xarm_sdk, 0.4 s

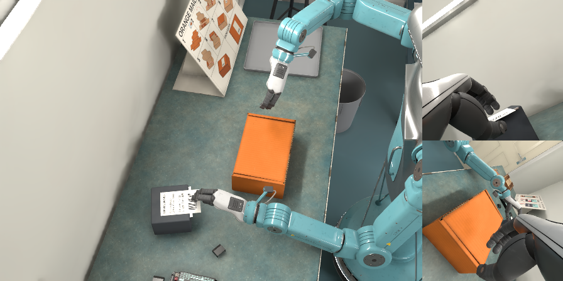R 551 -47 952, 31 2 -95, 0 100 2, 32, tips 15 23 125, 21 70 125, 4 70 125. L 677 300 883, 81 -17 -56, -58 -19 -79, 22, tips 15 -29 124, 21 -65 125, 5 -66 125. Base. Camera 429 959 2114, 18 -57 -80, -97 -24 -5
right.set_servo_cartesian([550.9, -47.1, 951.6, 178.9, 18.1, 179.4])
right.set_gripper_position(282)
right.move_thumb(15.5, 23.5, 124.7)
right.move_index(21.2, 70.4, 125.1)
right.move_middle(3.9, 70.3, 124.9)
left.set_servo_cartesian([677.4, 299.7, 883.4, -125.1, -14.8, -91.9])
left.set_gripper_position(196)
left.move_thumb(15.3, -28.7, 124.2)
left.move_index(20.8, -65.3, 125.3)
left.move_middle(4.6, -66.5, 125.0)
base.move(0.0, 0.0, 0.0)

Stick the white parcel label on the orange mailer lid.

right.set_servo_cartesian([550.8, -47.0, 951.7, 178.8, 18.1, 179.4])
right.set_gripper_position(281)
right.move_thumb(15.6, 23.1, 124.7)
right.move_index(21.2, 70.6, 125.1)
right.move_middle(4.4, 70.3, 125.1)
left.set_servo_cartesian([690.9, 303.1, 883.0, -125.1, -14.8, -91.9])
left.set_gripper_position(190)
left.move_thumb(15.5, -28.4, 123.9)
left.move_index(20.8, -64.2, 125.3)
left.move_middle(4.6, -65.5, 125.0)
base.move(-0.1, 0.0, 0.0)
